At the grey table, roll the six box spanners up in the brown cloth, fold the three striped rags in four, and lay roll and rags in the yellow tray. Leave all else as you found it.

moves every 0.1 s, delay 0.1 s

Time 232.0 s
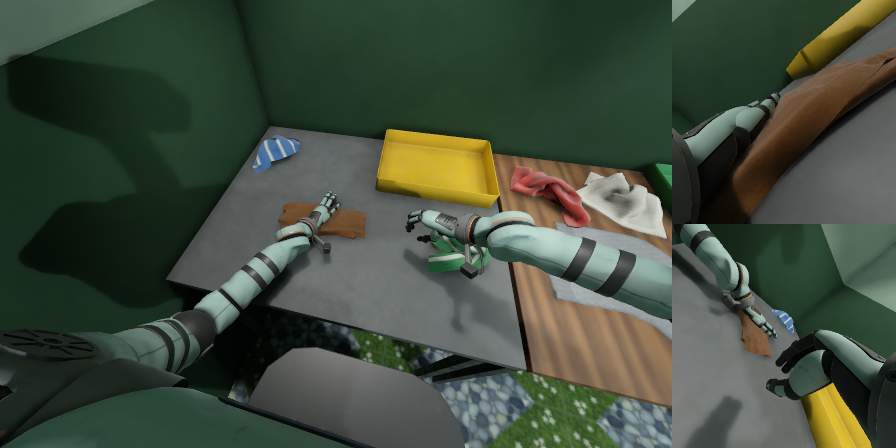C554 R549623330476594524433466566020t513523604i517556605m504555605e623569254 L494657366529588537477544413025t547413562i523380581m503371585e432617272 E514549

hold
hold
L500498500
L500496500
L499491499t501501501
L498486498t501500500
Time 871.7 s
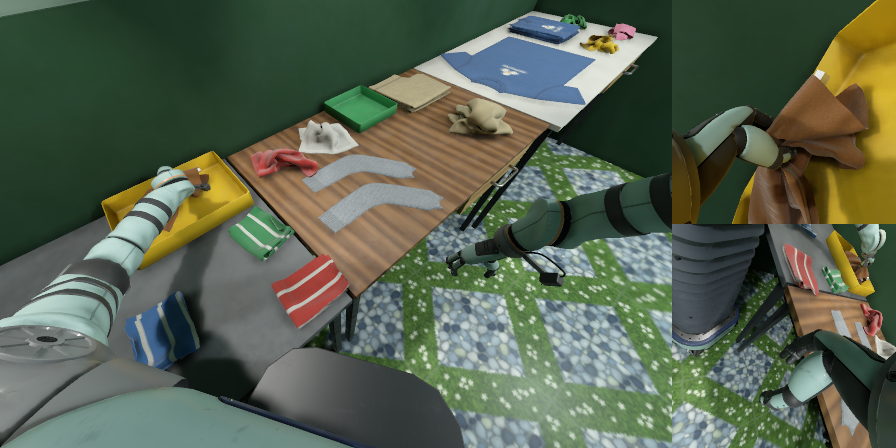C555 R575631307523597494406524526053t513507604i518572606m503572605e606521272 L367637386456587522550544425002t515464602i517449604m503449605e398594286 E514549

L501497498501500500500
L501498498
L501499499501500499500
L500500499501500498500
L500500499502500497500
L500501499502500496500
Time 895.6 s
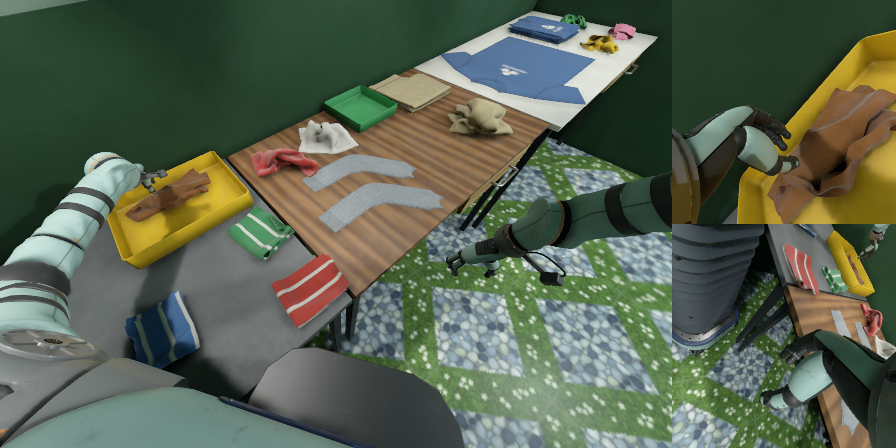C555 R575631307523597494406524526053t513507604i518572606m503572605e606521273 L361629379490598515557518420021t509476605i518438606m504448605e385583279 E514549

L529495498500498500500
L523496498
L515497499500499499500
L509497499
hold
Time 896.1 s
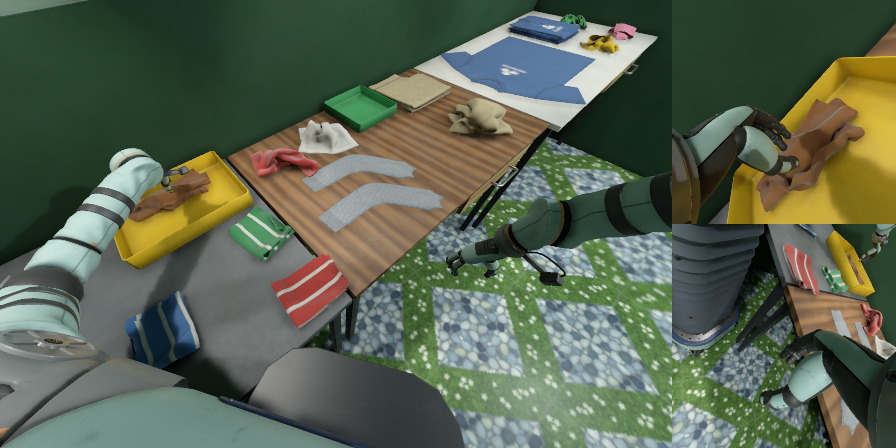C555 R575631307523597494406524526053t513507604i518572606m503572605e605521273 L373628378490598514559518421021t509476605i518438606m504448605e387587279 E514549

hold
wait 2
L501500499500499501500t504502500i500506500m500495500
L502503499
L504507500501498501500e504502503
L504510500502496501500
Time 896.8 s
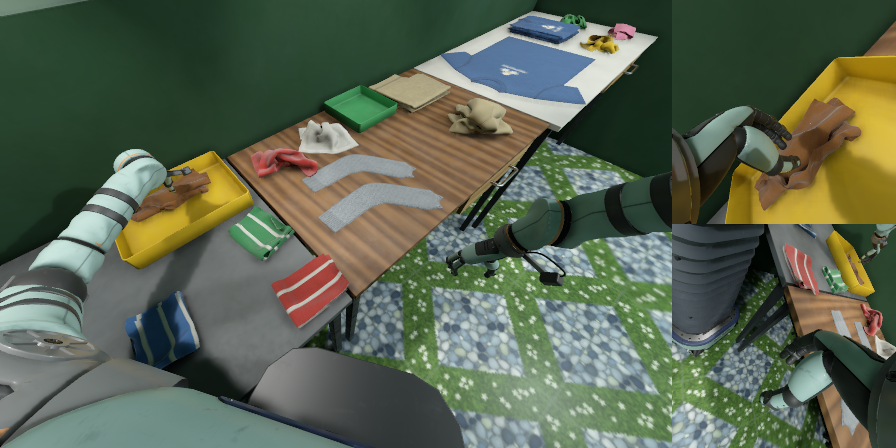C555 R575631307523597494406524526053t513507604i518572606m503572605e605521273 L374629378489598514560518422021t512477605i518442606m504444605e388588279 E514549

L505511500502495501500
L506513500502496501500
L505513500502496502500
L504511500
L502509500500498501500
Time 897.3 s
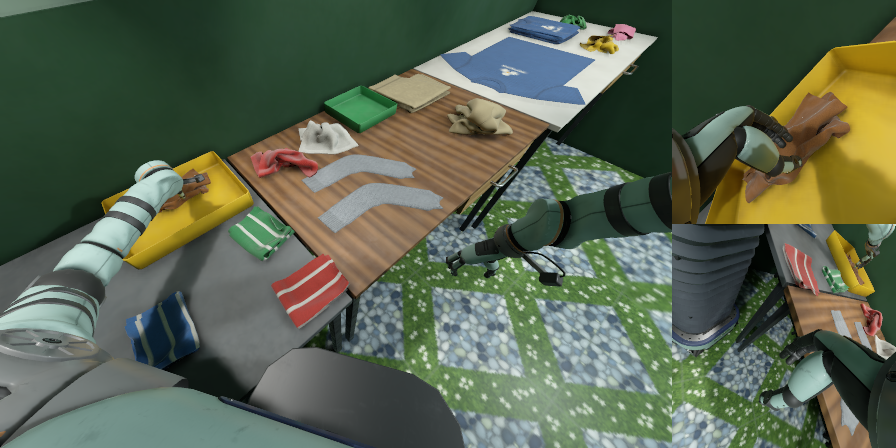C555 R575631307523597494406524526053t513507604i518572606m503572605e605521273 L376637379486598516565522428022t513478605i518444606m504443605e392592280 E514549

L501508499
L501507499
L500506499501500500500
L500505500
L500505499
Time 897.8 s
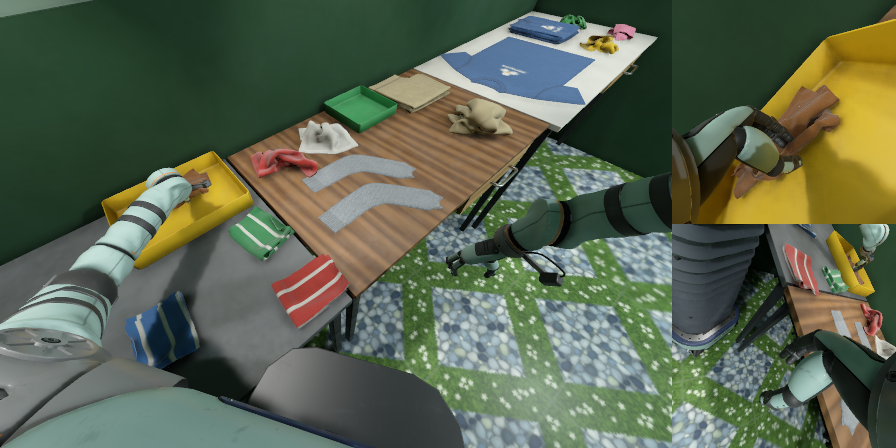C555 R575631307523597494406524526053t513507604i518572606m503572605e605521273 L376642380485597517567523429022t513478605i518444606m504443605e395594281 E514549

L500503499
L500501499
hold
L501498499
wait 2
Lt500497500i500503500m500503500
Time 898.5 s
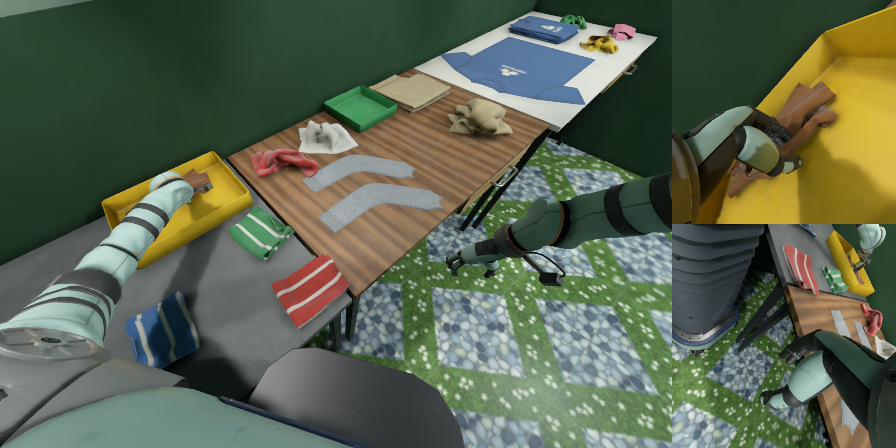C555 R575631307523597494406524526053t513507604i518572606m503572605e605521273 L376644380485597517566523429022t513478605i518444606m504443605e395595282 E514549

Lt500495500i500506500m500505500
Lt500495500
L500499499t500495500i500506500m500505500
Lt500495500i500506500m500505500
Lt500495500i500506500m500505500
Lt500495500i500507500m500505500
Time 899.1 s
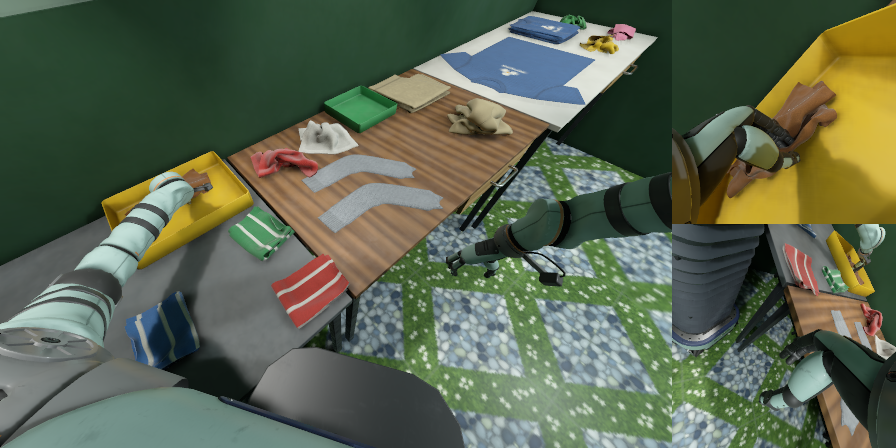C555 R575631307523597494406524526053t513507604i518572606m503572605e605521273 L376645380485597517567523429008t513472605i518451606m504450605e395595282 E514549

Lt500495500i500507499m500505500
Lt500495500i500506499m500505500
Lt500494500i500506498m500506500
Lt500493499m500506499
Lt500495499i499503499m500503499
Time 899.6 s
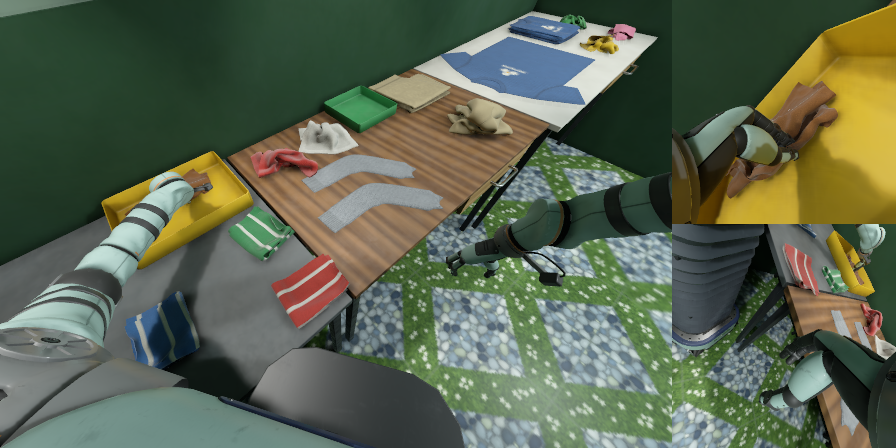C555 R575631307523597494406524526053t513507604i518572606m503572605e605521273 L376645380485597517567523429000t513468606i519457606m504456606e395595282 E514549

Lt501482493i497512495m500505496
Lt503470485i496520490m500509494
Lt505462478i497526485m501512492
Lm502512493
L501498498m503510495
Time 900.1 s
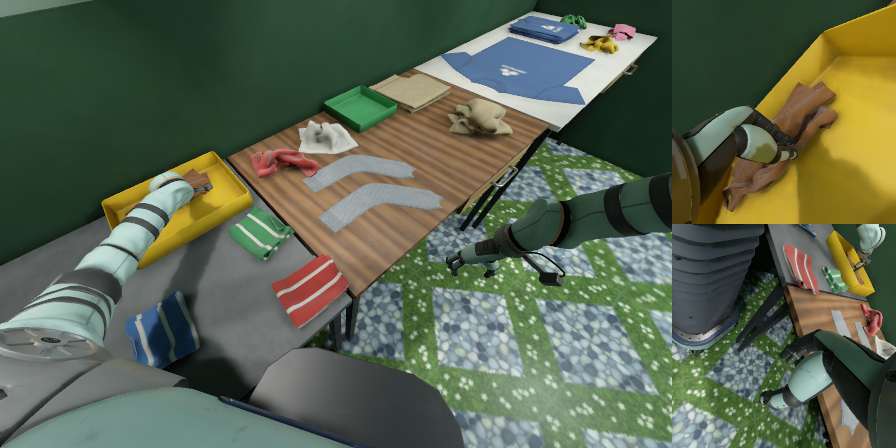C555 R575631307523597494406524526053t513507604i518572606m503572605e605521273 L376645380485597517566523429000t512465605i518457606m502460604e395595282 E514549

hold
L501499499
hold
Lm502509494
hold
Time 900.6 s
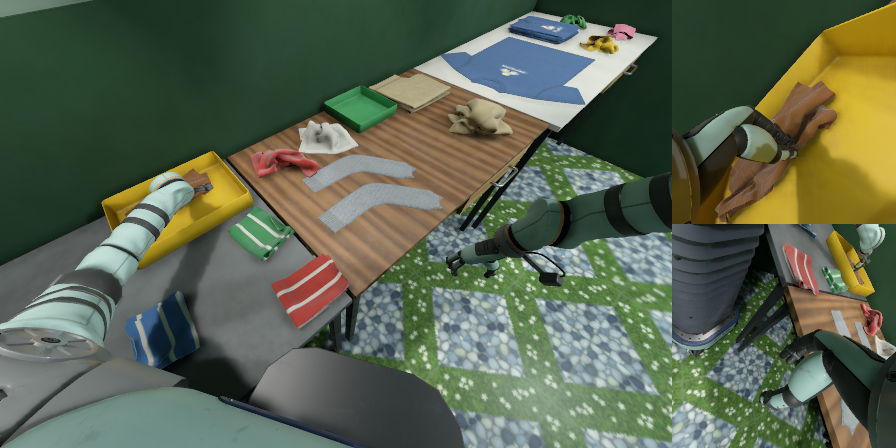C555 R575631307523597494406524526053t513507604i518572606m503572605e605521273 L376645380485597517566523429000t513465605i518457606m502461604e396595282 E514549

hold
hold
hold
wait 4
L500496499
L500494499
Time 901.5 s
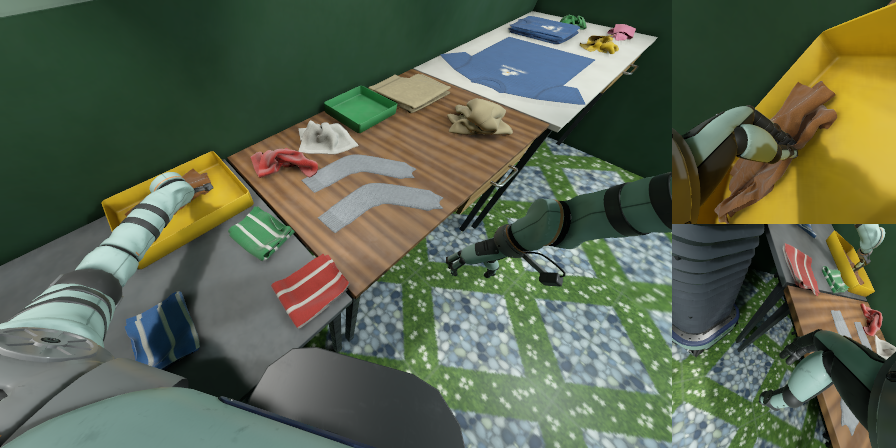C555 R575631307523597494406524526053t513507604i518572606m503572605e605521273 L376645380485597517566523429000t513465605i518457606m504460605e396595282 E514549

L501492499500501500500
L501491498
L500490498
L500490499
L501490499500501500500
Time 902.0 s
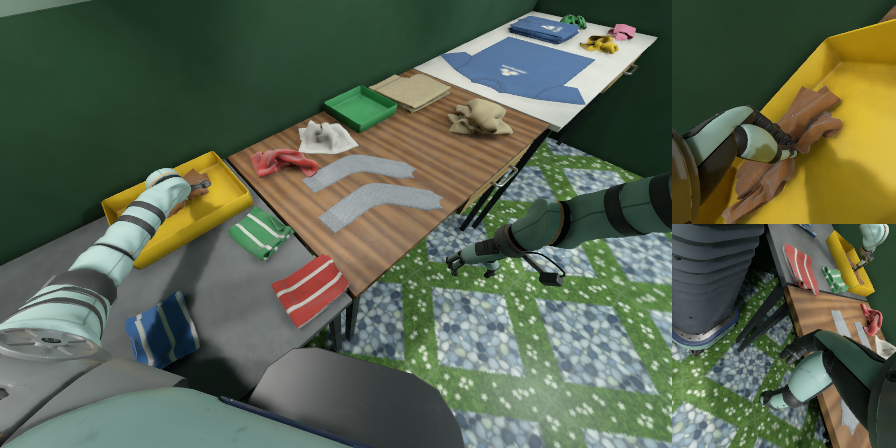C555 R575631307523597494406524526053t513507604i518572606m503572605e606521273 L376641380485597517566523428000t513465605i518457606m504460605e394594281 E514549

L500489500
L499489501500501500500
L499490501501502501500
L499490501
L498490501501501500500
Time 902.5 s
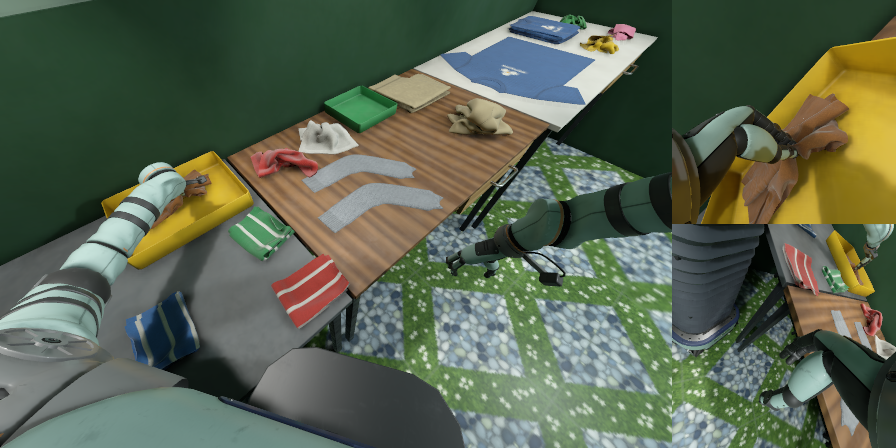C555 R575631307523597494406524526053t513507604i518572606m503572605e606521273 L375637381484597518564524427000t513465605i518457606m504460605e393592281 E514549

L499491501
L499493501500501501500
L500494500
hold
hold
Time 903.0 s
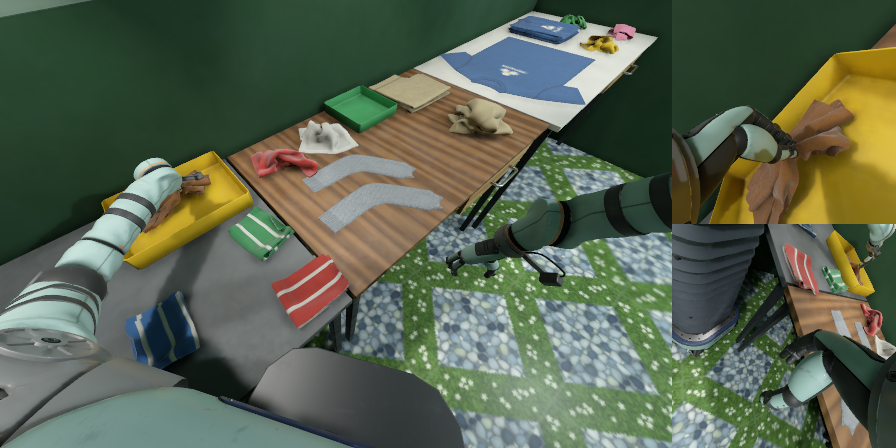C555 R575631307523597494406524526053t513507604i518572606m503572605e606521273 L375634382484597518563524426000t513465605i518457606m504460605e392591281 E514549

hold
hold
L500496499
L500495500501501500500
L499494500
L498493500501501501500
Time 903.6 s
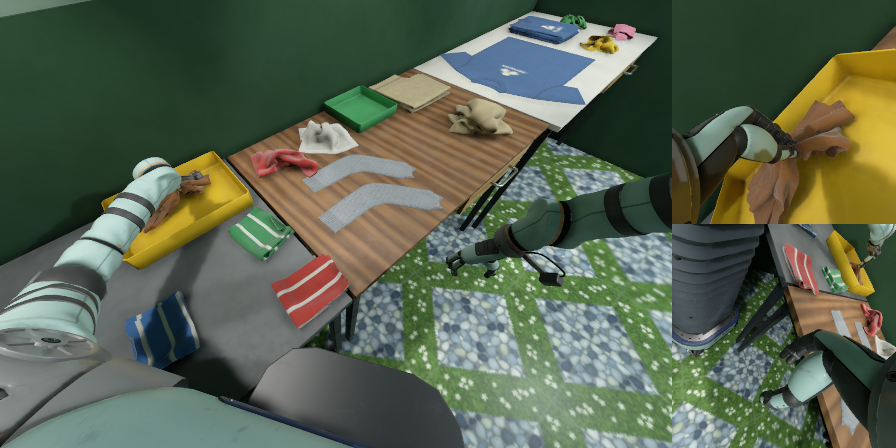C555 R575631307523597494406524526053t513507604i518572606m503572605e606521273 L374634382484597519562525426000t513465605i518457606m504460605e392591281 E514549

L498492501501502501500
L498492502501502501500
L497492502501502501500
L497492502501502501500
L497492502501502501500
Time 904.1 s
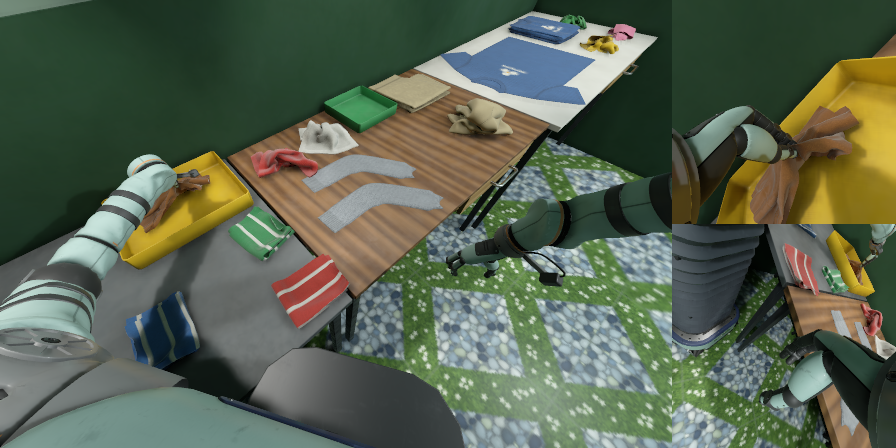C555 R575631307523597494406524526053t513507604i518572606m503572605e606521273 L373631384483596521559527424000t513465605i518457606m504460605e391589282 E514549

L497493502502502501500
L496495503502502501500
L496497503502502501500
L496497504502502501500
L495497504502502501500
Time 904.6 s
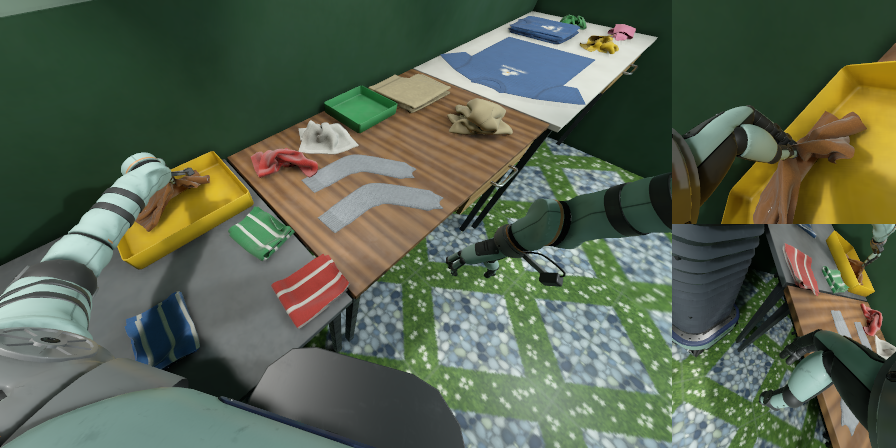C555 R575631307523597494406524526053t513507604i518572606m503572605e606521273 L370629386483595524556530423000t513465605i518457606m504460605e390588282 E514549

L495497504
L495498503501502501500
L495498503502502502500
L496498504502502502500
L497499503
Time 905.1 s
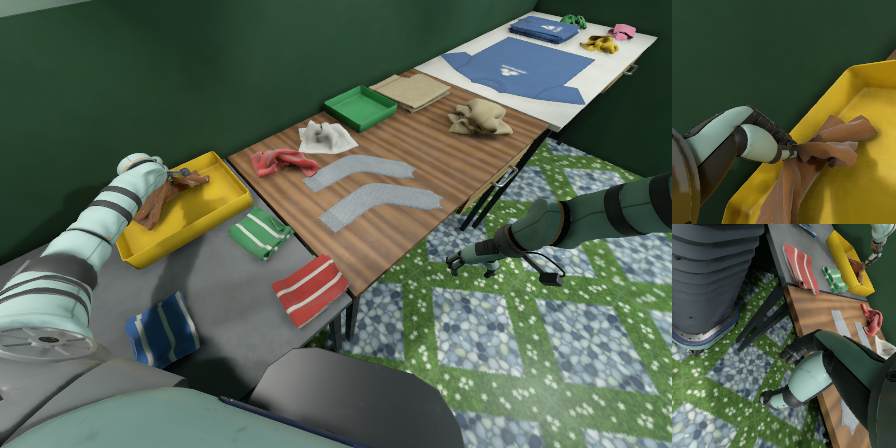C555 R575631307523597494406524526053t513507604i518572606m503572605e606521273 L367629389482594527552533422000t513465605i518457606m504460605e390586284 E514549

L497500503502501501500
L497501503
L496501502501501501500
L497501502501502501500
L497501502
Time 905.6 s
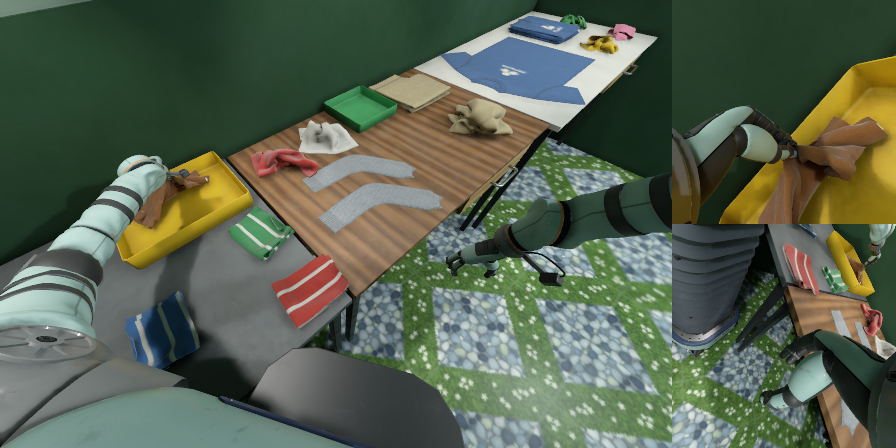C555 R575631307523597494406524526053t513507604i518572606m503572605e606521273 L365631391481593530550536421000t513465605i518457606m504460605e392586286 E514549

L497501502501501500500
L497501502502501500500
L497502502502501501500
L497502502501501501500
L498501502501501501500
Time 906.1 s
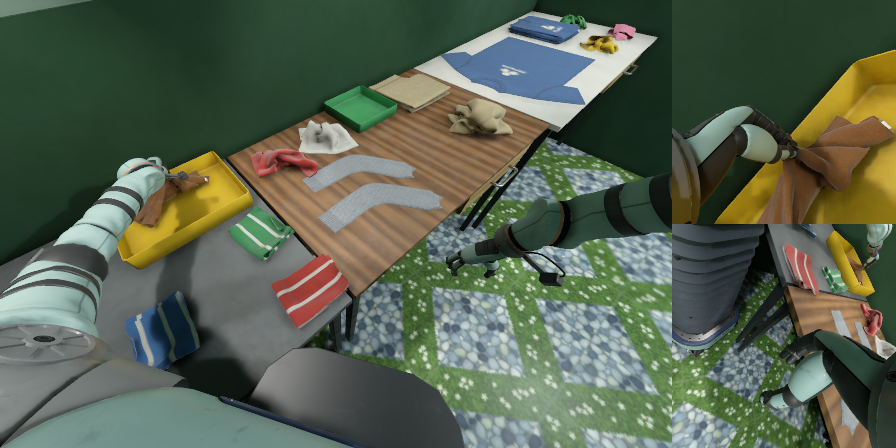C555 R575631307523597494406524526053t513507604i518572606m503572605e605521273 L363633393481593533548538421000t513465605i518457606m504460605e393586289 E514549

L498500502
L499500501501501500500
L500500500
L500498499
hold
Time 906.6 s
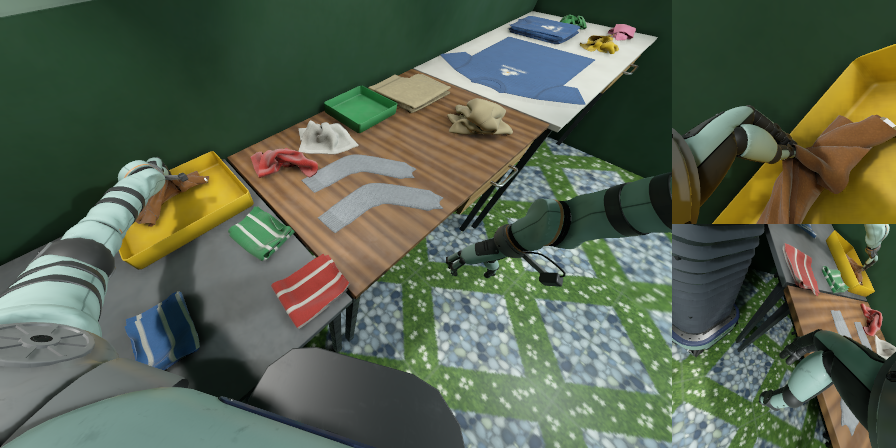C555 R575631307523597494406524526053t513507604i518572606m503572605e605521273 L361634395481592534546539420000t513465605i518457606m504460605e395585291 E514549

hold
L501498499
hold
hold
hold
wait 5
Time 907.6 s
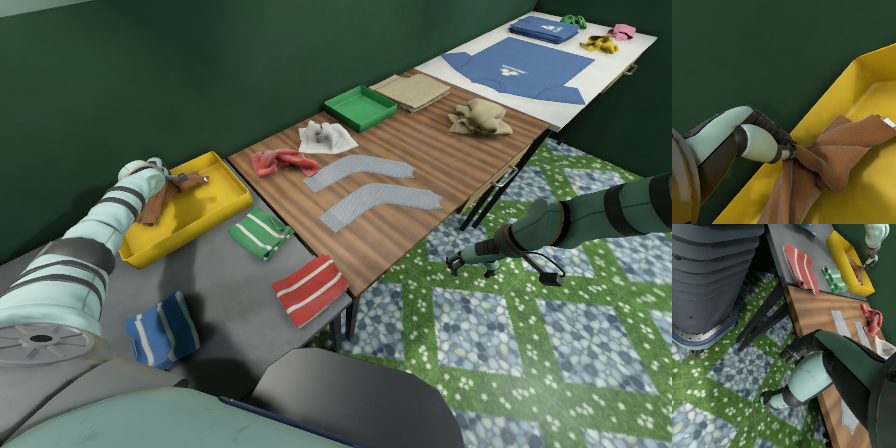C555 R575631307523597494406524526053t513507604i518572606m503572605e605521273 L361634395481592534546539420000t513465605i518457606m504460605e395585291 E514549

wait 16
L500499499
L500500499
L500501500
L499502500
L499502500
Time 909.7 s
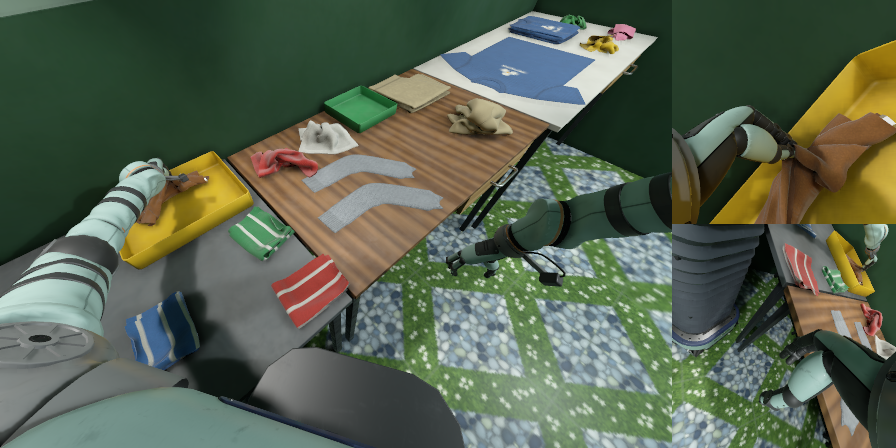C555 R575631307523597494406524526053t513507604i518572606m503572605e605521273 L361635395481592534546539420000t513465605i518457606m504460605e396585292 E514549

L499501500
L499501499
L500501499
hold
hold
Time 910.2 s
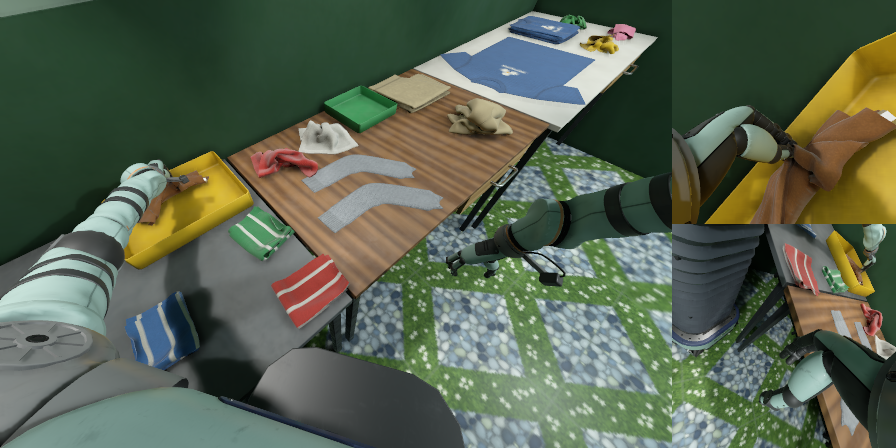C555 R575631307523597494406524526053t513507604i518572606m503572605e605521273 L360637396481592534546539420000t513465605i518457606m504460605e398585294 E514549

hold
Lt501482491i498508497m499492500
Lt497509499i499492501
Lm499491501
Lt497511500i500492501m500493501
L500498499i500492500m500489502
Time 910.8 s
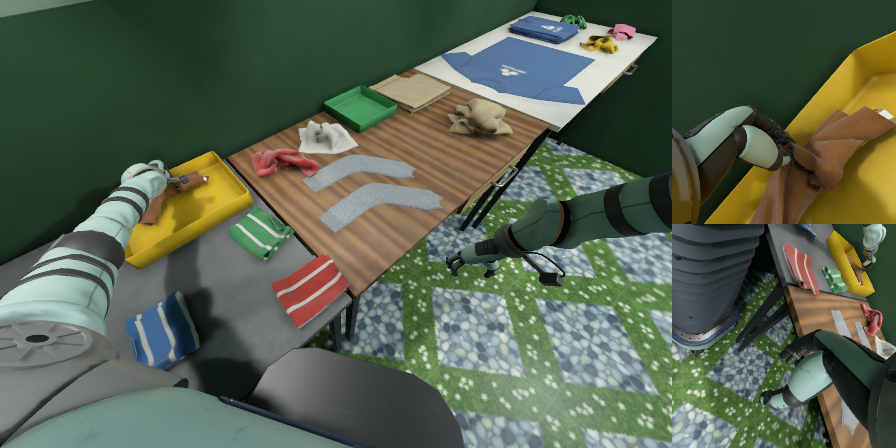C555 R575631307523597494406524526053t513507604i518572606m503572605e605521273 L360637396481592534546539420005t511470604i517451607m503454604e398585294 E514549

Li500492500m501487502
Li500493500m501486503
Li500498499m500491503
Lm499497502
Lm499502501
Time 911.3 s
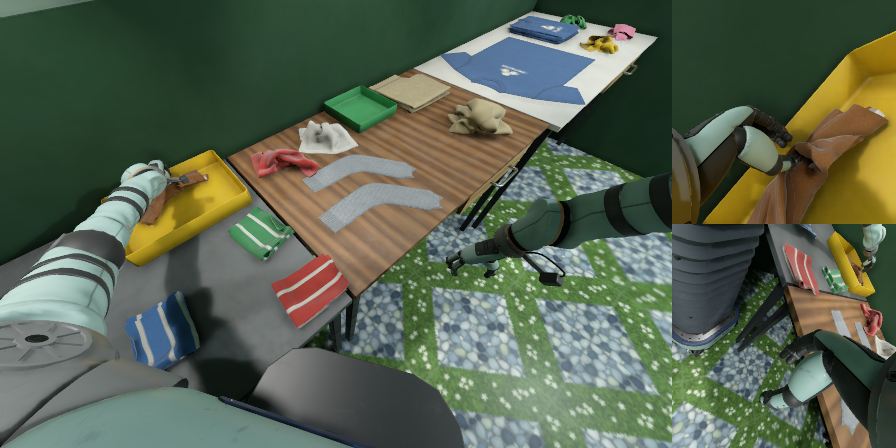C555 R575631307523597494406524526053t513507604i518572606m503572605e605521273 L360637396481592534546539421019t510474604i517442606m504442607e398585294 E514549

hold
Lm500501501
Lm500500501
hold
Lm499500501
L501496498
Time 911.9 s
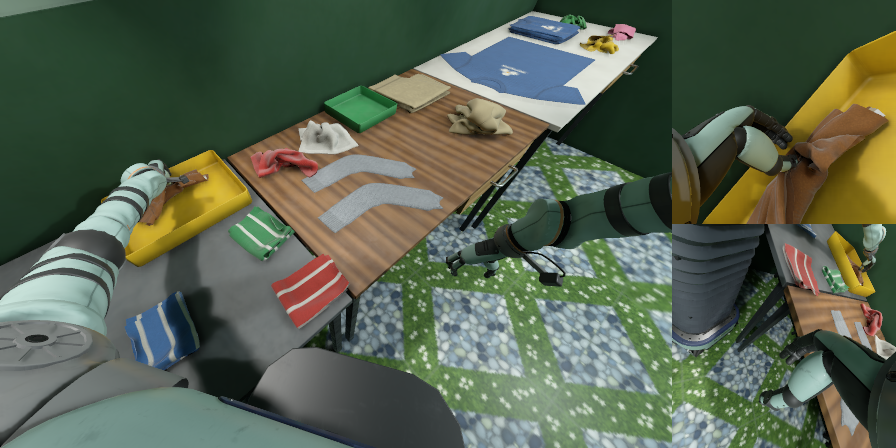C555 R575631307523597494406524526053t513507604i518572606m503572605e605521273 L360637396481592534546539420018t510474604i517443606m503444608e398585294 E514549

L501494498
L501493498
L501491498
L501489497
L501489496
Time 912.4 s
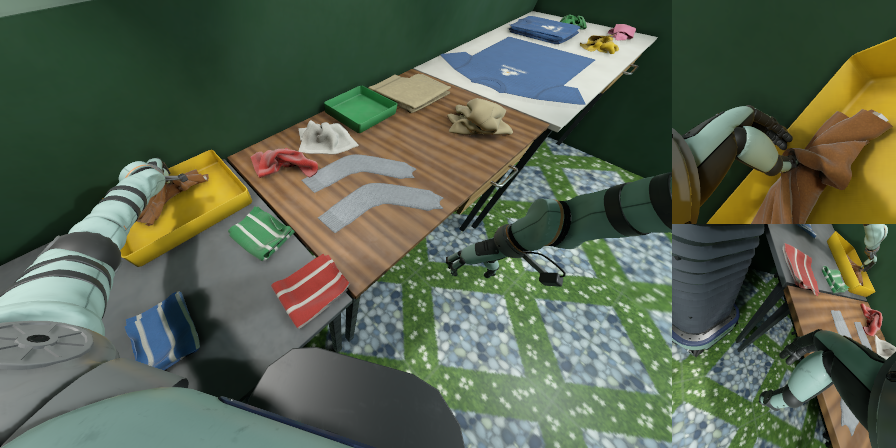C555 R575631307523597494406524526053t513507604i518572606m503572605e606521272 L360635396481592534546539420019t509475604i517443606m502444609e397584293 E514549

L500488495499500500500
L500487492
L500485489499500499500
L499486486498500498500e484492487
L498487482498500499500
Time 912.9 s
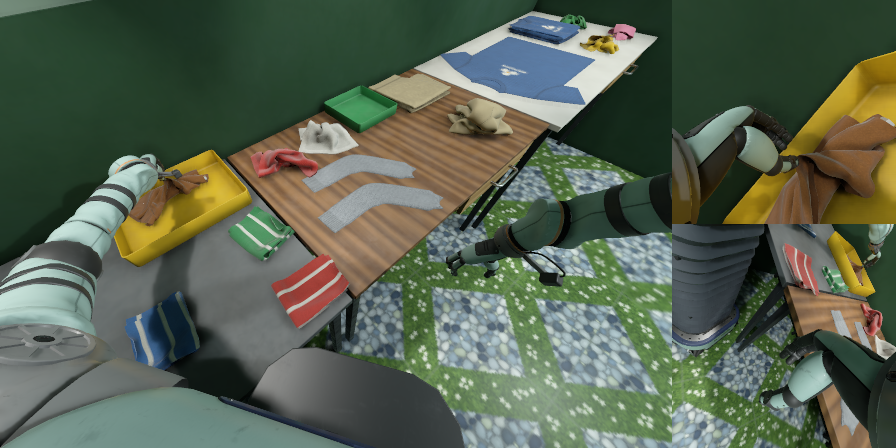C555 R575631307523597494406524526053t513507604i518572606m503572605e605521272 L360629393481593533546538420019t509475604i517443606m502444609e391583288 E514549

L498489477498500499500
L498491473497500498500
L497493471
L497493470498500499500
L497493469497500498500
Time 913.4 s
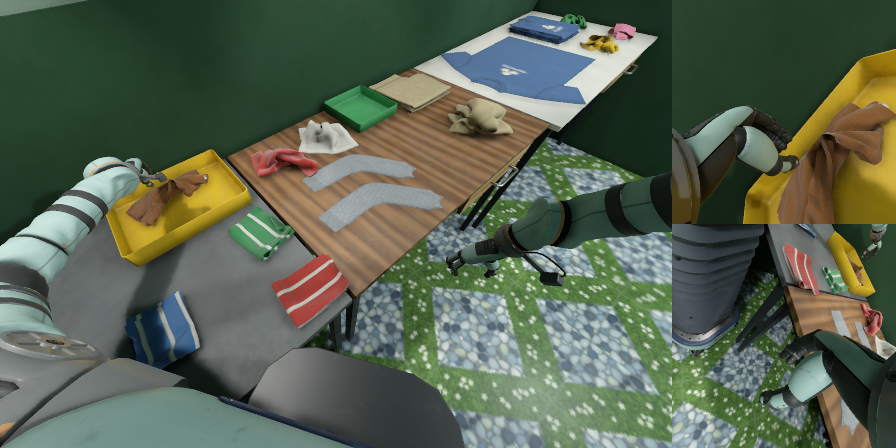C555 R575631307523597494406524526053t513507604i518572606m503572605e606521272 L358624379483594528547533418019t509475604i517443606m502444609e379578272 E514549

L497493469497500498500
L497493469498500498500
L497493469497500498500
L497493471
L497494474498500499500
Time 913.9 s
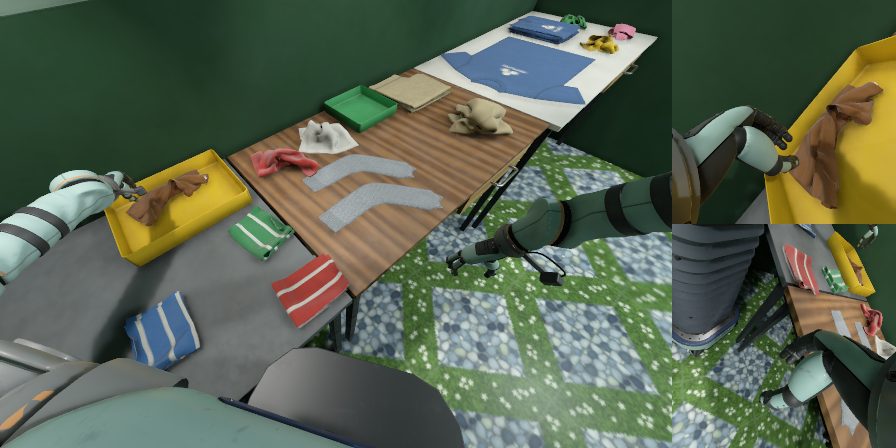C555 R575631307523597494406524526053t513507604i518572606m503572605e606521273 L357622363486596524548527417019t509475604i517443606m502444609e372571260 E514549

L498495478498500499500
L499495485
L500496491499500500500e498493496
L500498496e499495500
Le500499502
